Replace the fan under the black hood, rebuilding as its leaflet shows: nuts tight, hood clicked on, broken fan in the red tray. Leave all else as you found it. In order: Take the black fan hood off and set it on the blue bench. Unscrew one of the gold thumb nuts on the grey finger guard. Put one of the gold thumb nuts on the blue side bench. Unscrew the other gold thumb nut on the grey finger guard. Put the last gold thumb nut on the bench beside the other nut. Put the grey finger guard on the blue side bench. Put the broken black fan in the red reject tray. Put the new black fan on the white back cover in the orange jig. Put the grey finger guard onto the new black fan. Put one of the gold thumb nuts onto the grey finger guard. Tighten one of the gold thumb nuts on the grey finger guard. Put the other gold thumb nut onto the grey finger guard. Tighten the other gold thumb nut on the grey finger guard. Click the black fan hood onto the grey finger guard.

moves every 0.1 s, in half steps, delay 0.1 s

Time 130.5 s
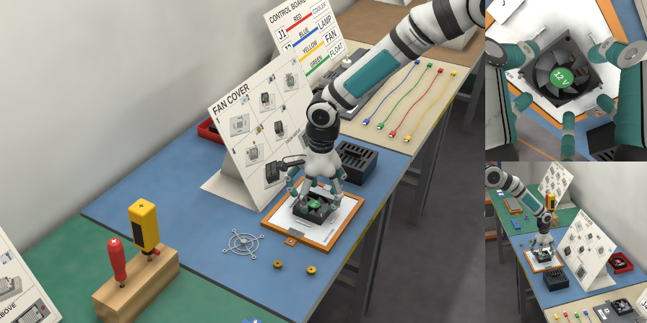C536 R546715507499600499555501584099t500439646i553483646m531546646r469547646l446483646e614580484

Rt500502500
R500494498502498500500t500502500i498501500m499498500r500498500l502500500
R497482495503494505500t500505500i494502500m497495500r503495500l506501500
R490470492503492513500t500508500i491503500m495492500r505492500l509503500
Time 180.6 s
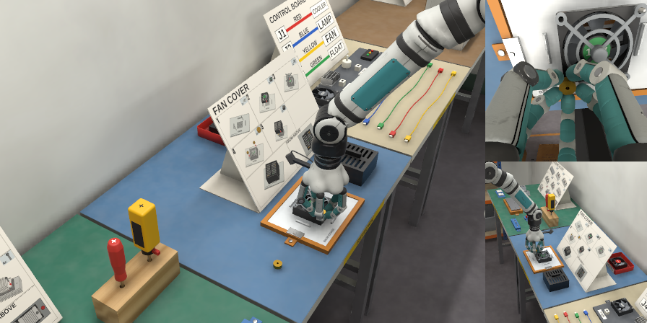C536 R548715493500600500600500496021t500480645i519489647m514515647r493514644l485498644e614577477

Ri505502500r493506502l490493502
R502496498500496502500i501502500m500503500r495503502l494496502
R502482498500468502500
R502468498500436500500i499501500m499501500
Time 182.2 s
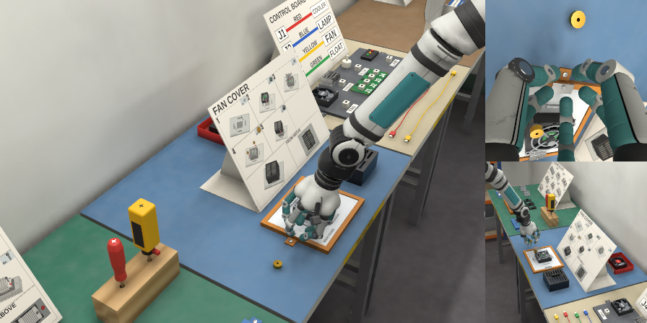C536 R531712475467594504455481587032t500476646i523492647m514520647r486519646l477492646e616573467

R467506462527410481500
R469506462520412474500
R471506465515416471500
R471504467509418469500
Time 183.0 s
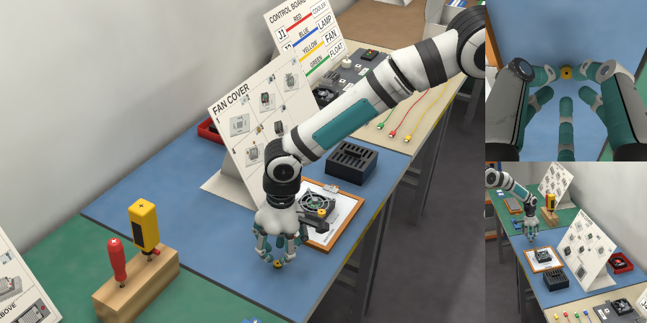C536 R519716461500600500401500489032t500476646i523492647m514520647r486519646l477492646e602591461

hold
R502500500
R500520498
R500540498
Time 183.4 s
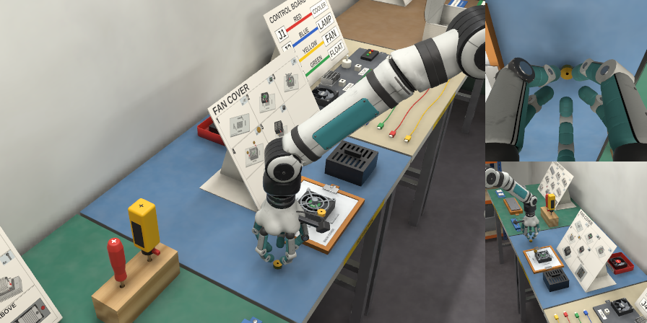C536 R519718461500600500401500489032t500476646i523492647m514520647r486519646l477492646e601593461

R502544498
R502532498
R502516500
hold
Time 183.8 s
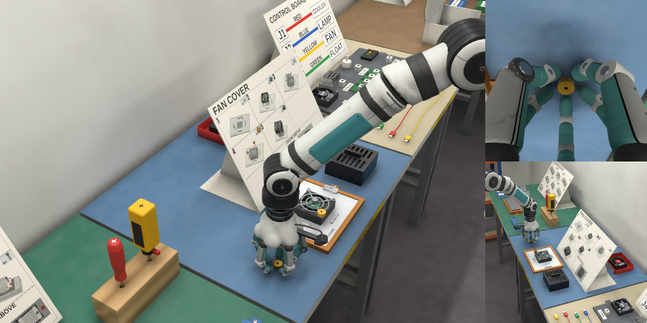C536 R519725461500600500401500489032t500476646i523492647m514520647r486519646l477492646e599597461

hold
hold
R504498499t500503500i497501500m498498500r502498500l502501500
R505498497t500506500i493502500m496495500r504495500l505502500
Rt500509500i490503500m494492500r505492500l508503500
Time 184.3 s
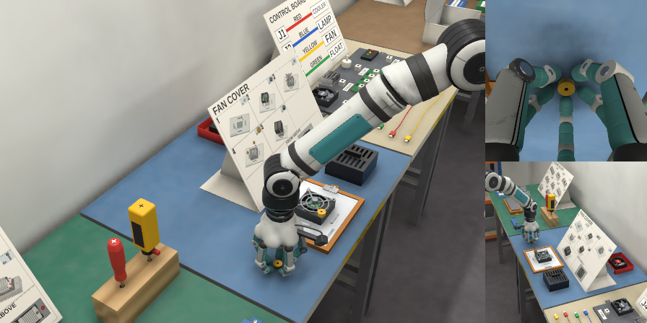C536 R519725461500600500401500489030t500477647i522493647m513519647r487519647l478493646e599597461

Rt500505500i494501500m497496500r503496500l504502500
R504500501t500505500i495501500m497496500r503496500l505502500
R504498501500496500500t500502499i497501498m498497498r502497498l502501499
R504484501500480500500t500506497i492503496m495493495r505493495l507502496
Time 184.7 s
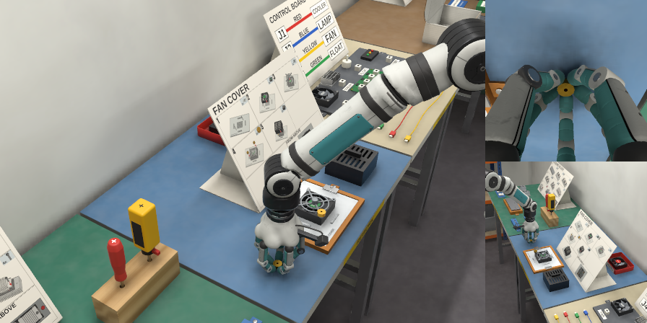C536 R519725461500600500401500489018t500483647i515495647m510514647r490514647l484495647e599597461

R503470505502458502500t500509495i488504493m492488492r508488492l511504493
R510462519506434511500t500510494i488504493m492488492r508488492l512504493
R519466533510414521500m492489493
R527470555516410528500
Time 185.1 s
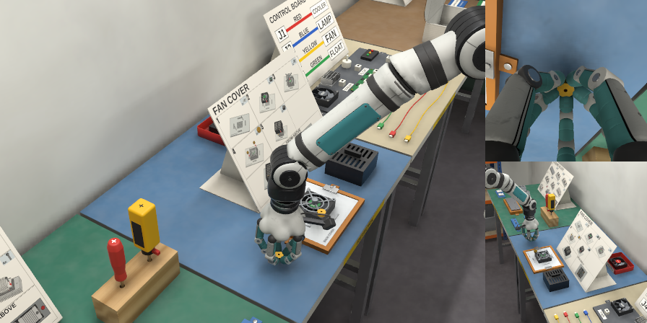C536 R521720464494600502413495451015t500484646i514495646m509513646r491513646l485495646e601592461

R533474573521416533500
R538478580523428528500
R537482582521438517500
R534484579521444509500
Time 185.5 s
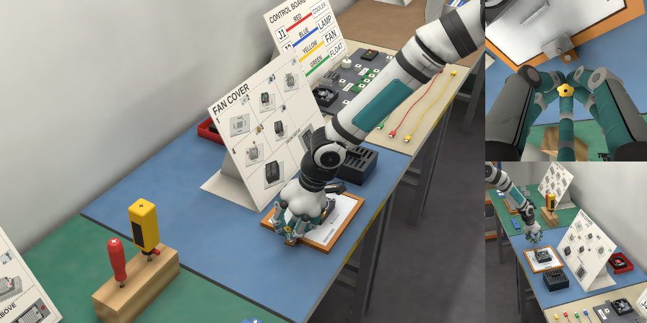C536 R528714482469595506463494407015t500484646i514495646m509513646r491513646l485495646e613577469

R531486574520446502500
R529486572517448496500
R529488572518448492500
R530488576515442479500
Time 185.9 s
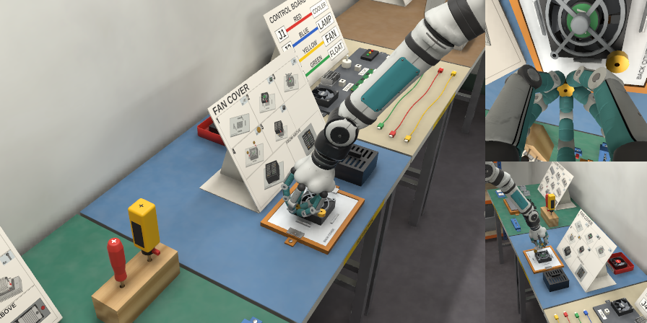C536 R533712497468594506498505400015t500484646i514495646m509513646r491513646l485495646e616574476

R531488583512434466500
R528492578508428463500
R525496565506424464500m493489493r506488493
R517504543504424472500
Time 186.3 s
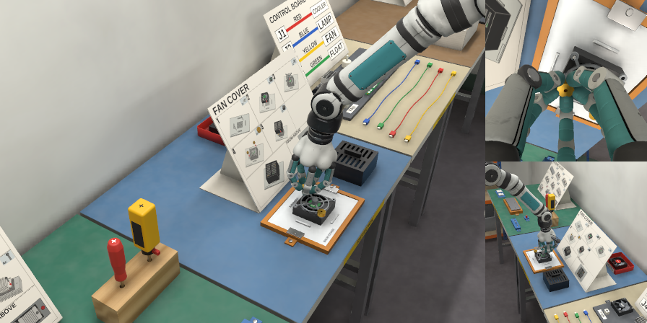C536 R540710513489599501549507413015t500484646i514495646m509513646r491513646l485495646e617577484

R509512523502426484500
R506508510500452492500
R503502503500482498500
R502498500
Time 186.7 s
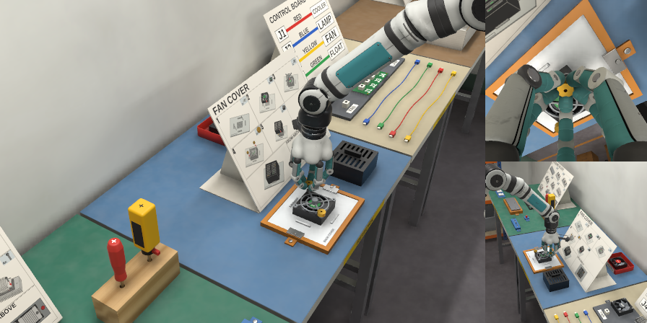C536 R542713518500600500582500443015t500484646i514495646m509513646r491513646l485495646e613582488

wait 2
R502498500
R504502501
R504504501
hold
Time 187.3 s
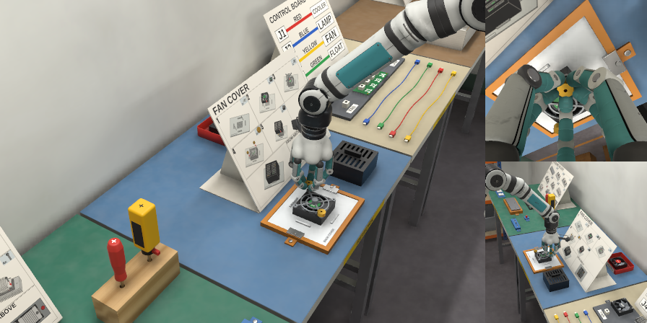C536 R542713518500600500582500443015t500484646i514495646m509513646r491513646l485495646e613583488

R502502498
R502504498i490505494m494489493l511505494
R502504498
R502504498
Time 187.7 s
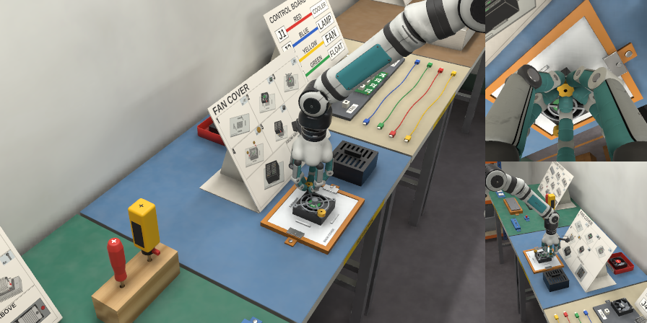C536 R542714518500600500582500443015t500484646i514496646m509513646r491513646l485495646e613583489

R502504500
R502502500
hold
hold
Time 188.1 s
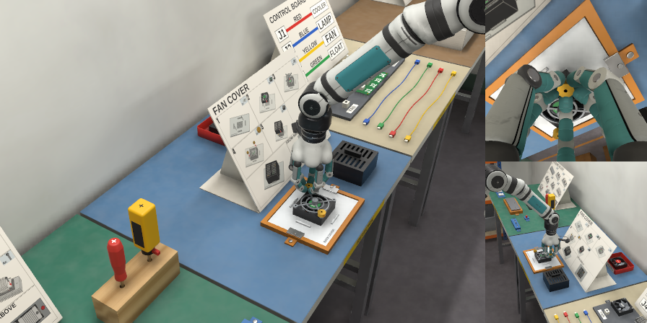C536 R542715518500600500582500443015t500484646i514496646m509513646r491513646l485495646e612584489

R502500500500544500500
R504500499500586500500
R504500499500600500500
R502500498500602500500
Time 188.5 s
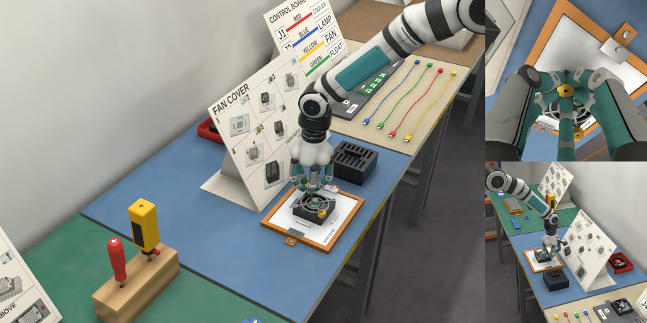C536 R542715518500600500543500410015t500484646i514496646m509512646r491513646l485495646e612584489

R502500498500604500500
R502500498500604500500
R502500498500604500500
R502500498500602500500
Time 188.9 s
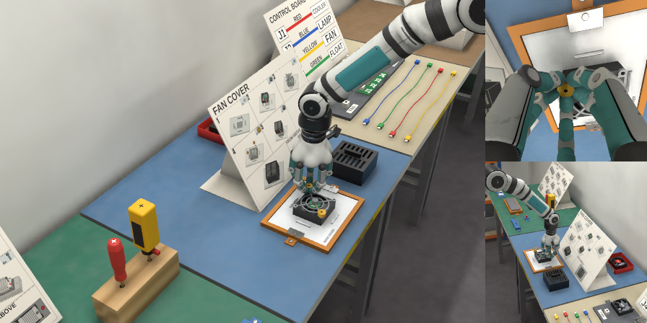C536 R542715518500600500476500403015t500484646i514496646m509512646r491513646l485495646e612584489

R502500498500602500500
R502500498500604502500
R502500498500604502500
R502500498500602500500
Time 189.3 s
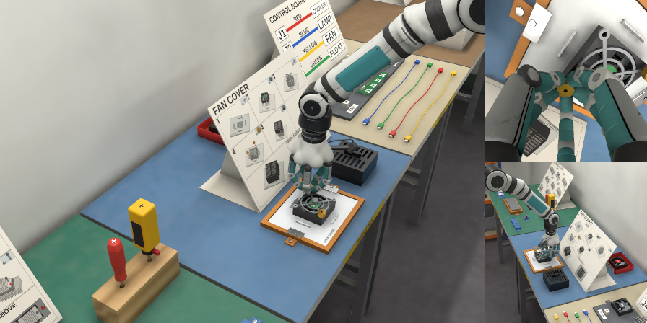C536 R542715518499600500410500457015t500484646i514495646m509512646r491513646l485495646e612584488

R502500500500602500500m492490493r505487492
R502500500500602500500
R502500500500602500500
R502500500500604502500
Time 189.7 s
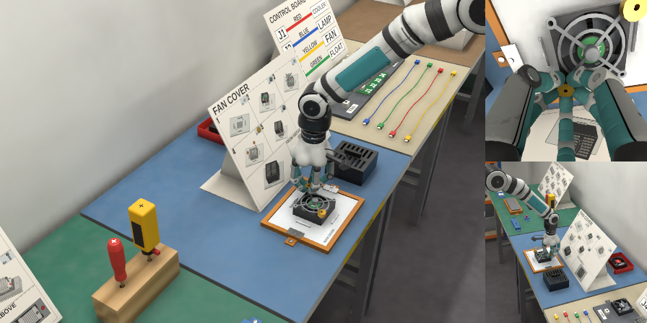C536 R542715518500600500405500532015t500484646i514496646m508513646r491513646l485495646e612584488

R502500500500604502500
R502500500500602500500
R502500500500602500500
R502500500500602502500
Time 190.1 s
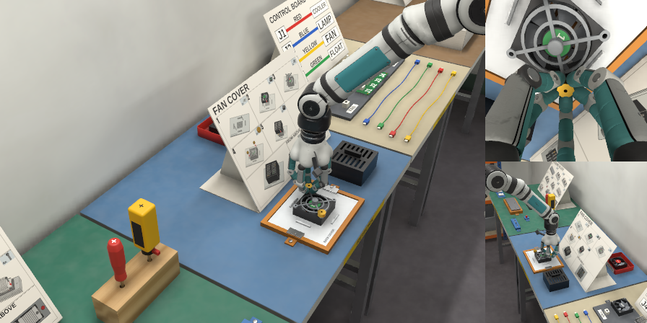C536 R542715518500600500447500585015t500484646i514496646m508513646r490513646l485495646e612584488

R502500500500602502500
R502500500500604500500
R502500500500604500500
R502500500500602502500
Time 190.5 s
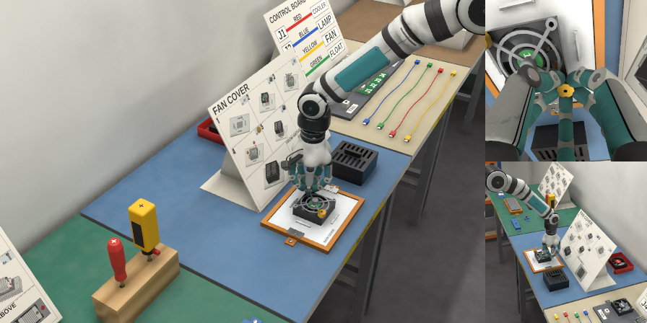C536 R542715518500600500523500597015t500484646i514496646m508513646r490513646l485495646e612584488

R504500501500602502500t499510495i491504495m494489494r506487493l512504493
R504500501500602500500
R502500500500604500500
R502500500500604500500
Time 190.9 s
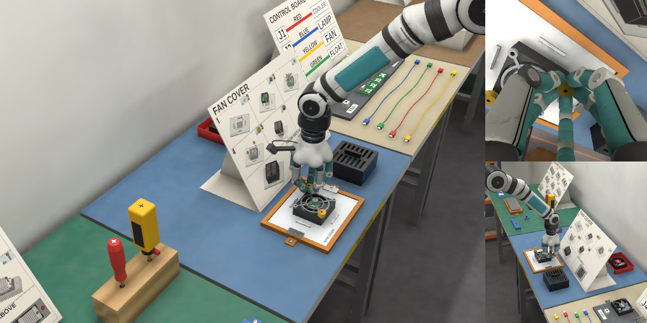C536 R542715518500600500584500554015t500484646i514496646m509513646r490513646l485495646e612584489

R504500501500602500500
R504500501500596500500
R504500501500560500500
hold
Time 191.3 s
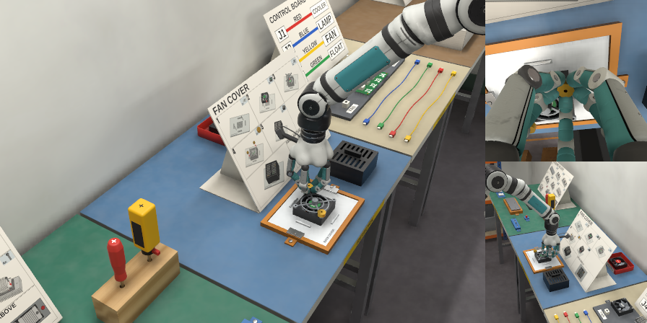C536 R542715518500600500598500482015t500484646i514496646m509513646r490513646l485495646e612584489

hold
hold
Rt500505498i495502498m497494497r503493497l506502497
R502498500500496500500t500501500i499500500m500499500r500499500l501500500
R502498500500490500500t500499500i501500500m500501500r500501500l499500500
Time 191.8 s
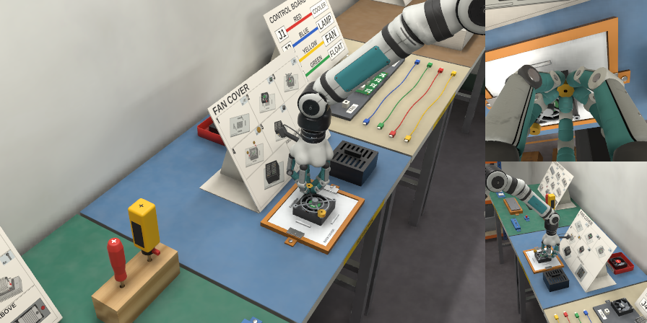C536 R542715518500600500598500482017t500484647i514496647m509513647r490513647l484495646e612584489

R502500498502482502500m500501500
R504500499502448502500t500499499i501500499m501500499r500500499l499500499
R504498501500414500500t500499499m501500499r499501499
R502498500500400500500t500495500i505498500m504504500r497504500l495499500
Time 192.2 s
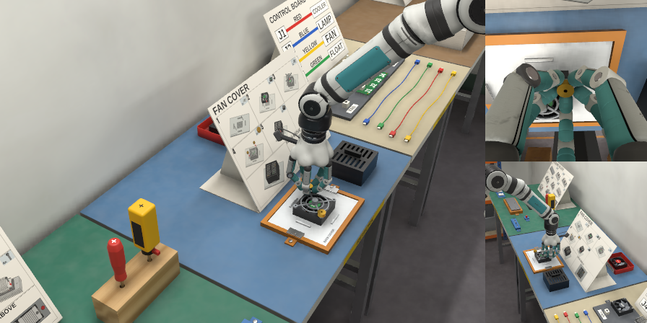C536 R542715518500600500599500511019t500482646i516496646m510514646r489514646l482494646e612584489

R502498500500398500500t500493500i508496500m504505500r496505500l493498500
R502496498500398500500
R502496498500398500500t500498500i504498500l498499500
R502498500500398500500l500500501
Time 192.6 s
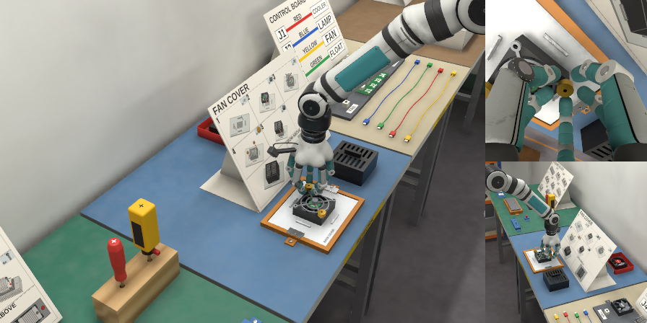C536 R542715518500600500555500584031t500476646i523492646m513519646r486519646l476492646e612584489

R502498500500398500500i500500501
R504498501500398500500m501501500
R504496499500398500500
R502498498500396500500
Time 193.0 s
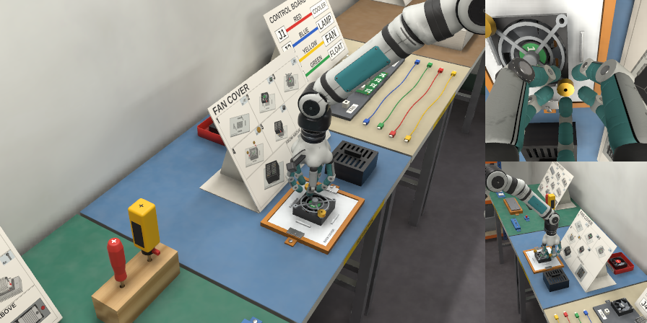C536 R542715518500600500489500599032t500476646i523492647m514520646r485519646l477492647e612584489

R502498500500396500500
R502498500500398500500
R502496500500398500500
R502498498500398500500
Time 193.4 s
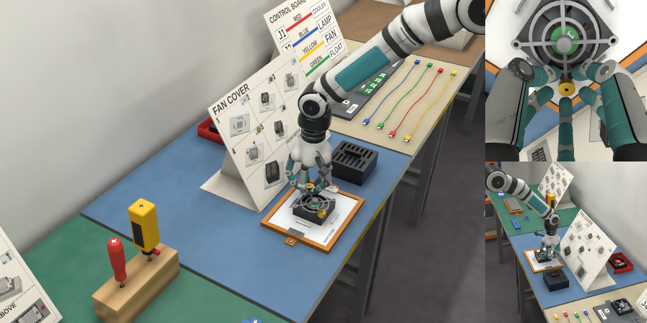C536 R542715518500600500421500562033t500476646i523492647m514520646r485519646l477493647e612584489

R502498498500398500500
R502498498500398500500
R502498500500398500500
R502498500500398500500
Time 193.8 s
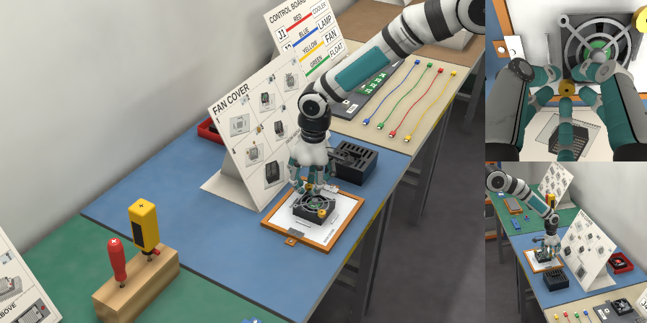C536 R542715518500600500402500478033t500476646i523492647m514520646r485519646l477493647e612584489

R504498501500398500500
R504498499500398500500
R502496498500398500500
R502496498500396500500
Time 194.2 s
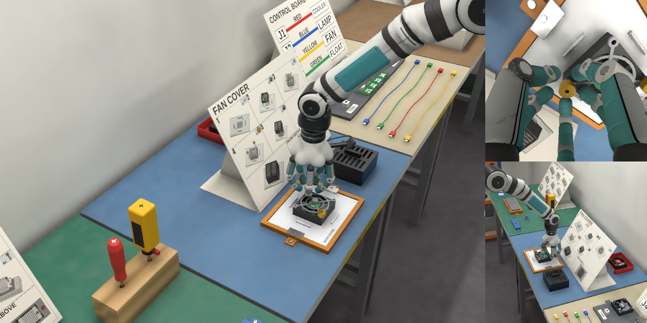C536 R542715518500600500438500421033t500476646i523492647m514520646r485519646l477493647e612584489

R502498500500396502500
R502498500500398502500
R502498500502398500500
R502498498502398500500
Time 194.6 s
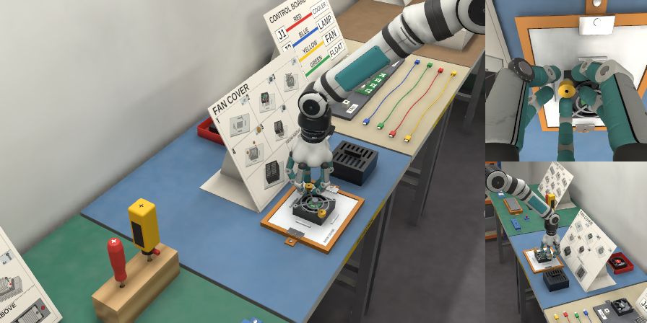C536 R542715518500600500522500403033t500476646i523492647m514520646r485519646l477493647e612584489

R502498498500398500500
R502496500500398500500
R504498501500426500500
R504498499500468500500
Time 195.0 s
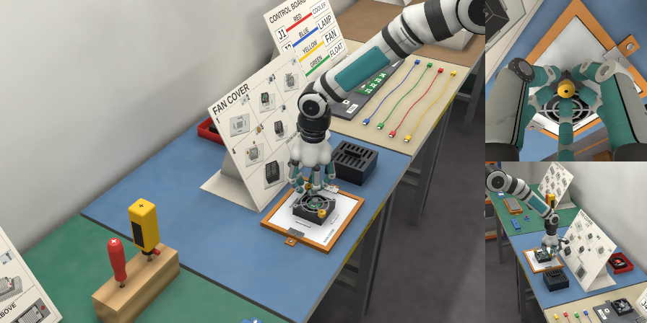C536 R542715518500600500580500440033t500476646i523492647m514520646r485519646l477493647e612584489

hold
hold
Rt500499501i499500500l501500500
Rt500503501i496501500m498497501r502498501l504501500
R500498498500504500500t500507500i495502499m496495500r504495500l507502499
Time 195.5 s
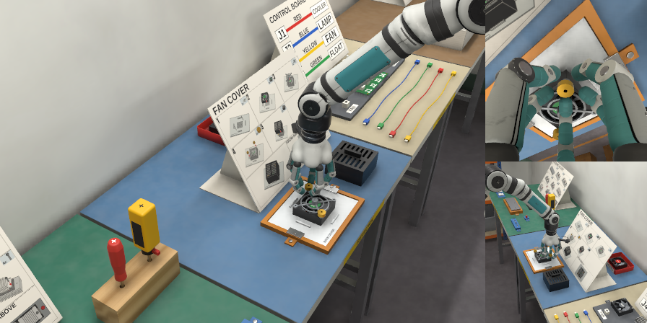C536 R542715518500600500582500442033t500476647i523492647m514520646r485519646l477493647e612584489

R500498498500510500500t500506500i494502500m495492500r506492500l505502500
R502498498500518502500t500506500i495502500m497495500r504495500l505502500
R504498499500550502500t500505500i495502500m497495500r503496500l504502500
R502496500500586500500t500502498i497501498m498497498r502497498l503501498
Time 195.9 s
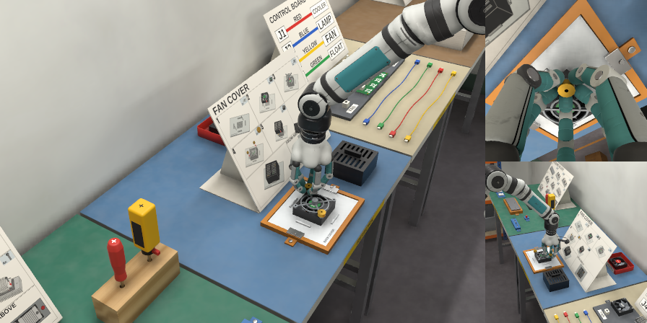C536 R542715518500600500574500432018t500483647i517494647m511514647r490513647l483495647e612584489

R502498500500600500500t500506496i491503494m493492494r506491494l509502494
R502498498500602500500t500511493i485505490m489486489r510486489l516504490
R502496498500602500500t500514492i482506488m487484487r512484487l519506488
R502496500500602500500m487485488
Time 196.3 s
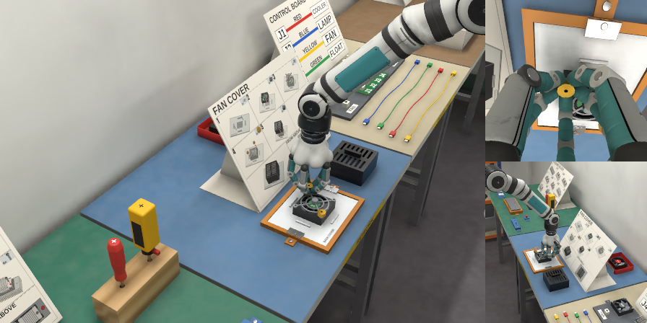C536 R542716518500600500507500400014t500484646i515495646m510512646r491511646l485495646e612584489

R502496500500602500500m487486488
R502496500500604500500l517506489
R502496498500604500500
R502496498500602500500
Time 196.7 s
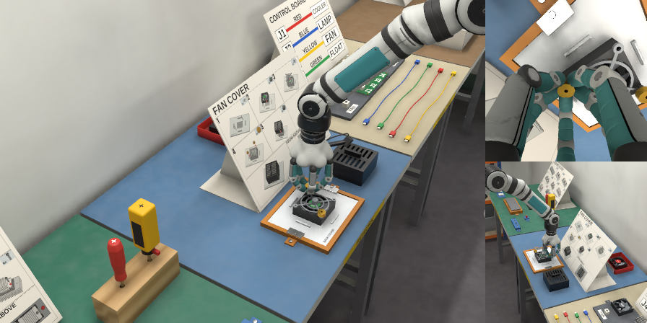C536 R542716518500600500427500432014t500485646i515496645m510511646r491511645l485495645e612584489

R502496498500602502500
R502496498500602502500
R502496500500602500500
R502496500500602500500i483504490
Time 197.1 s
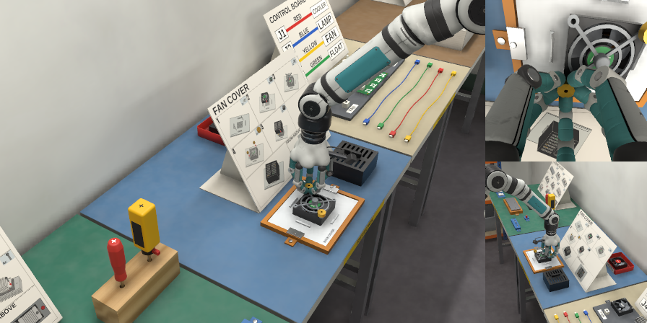C536 R542716518500600500400500503014t500485646i515496645m510511646r491511645l485495645e612584489

R502496498500604500500
R502496498500604500500
R502496498500602502500
R502496498500602502500t500513492m486487489l518505489
